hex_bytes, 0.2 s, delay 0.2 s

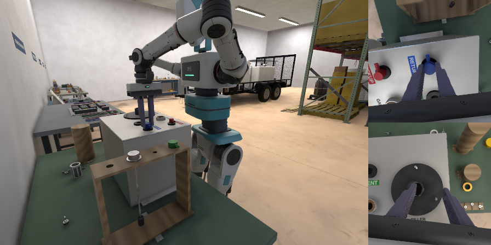R -270 130 972, -29 93 -23, -43 9 90, 62. L -157 202 681, 0 100 0, -81 0 -59, 25. Base. Camera 522, 0 28 96, 100 2 0

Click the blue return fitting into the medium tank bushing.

80080080080080080084D803800805800800800B7A800800800
